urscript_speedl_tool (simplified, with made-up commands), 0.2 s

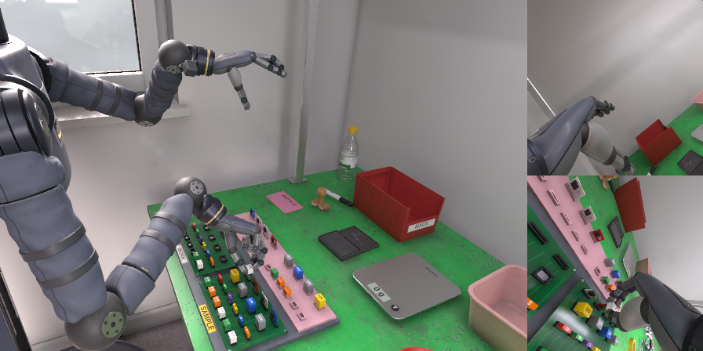R -15 590 671, 23 84 -49, 91 0 42, 8, tips 15 35 124, 24 58 125, 6 59 125, -10 43 56, -22 42 51. L 8 230 902, 66 74 13, -73 67 -15, 96, tips 15 12 123, 21 -106 124, 4 -106 125, -13 -107 122, -28 -104 102. Base. Camera 1421, 1 46 89, 100 -3 0

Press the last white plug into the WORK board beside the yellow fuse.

right: speedl(in_tool([0.178, -0.115, -0.115, 0.00, 0.00, 0.00]), a=5)
right: rq_move(255)
right: set_thumb([0.000, 0.000, 0.000])
right: set_index([0.000, 0.000, 0.000])
right: set_middle([0.000, 0.000, 0.000])
right: set_ring([0.000, 0.000, 0.000])
right: set_little([0.000, 0.000, 0.000])
left: speedl(in_tool([0.000, 0.000, 0.000, 0.00, 0.00, 0.00]), a=5)
left: rq_move(0)
left: set_thumb([0.000, 0.000, 0.000])
left: set_index([0.000, 0.000, 0.000])
left: set_middle([0.000, 0.000, 0.000])
left: set_ring([0.000, 0.000, 0.000])
left: set_little([0.000, 0.000, 0.000])
set_base([0.000, 0.000, 0.00])
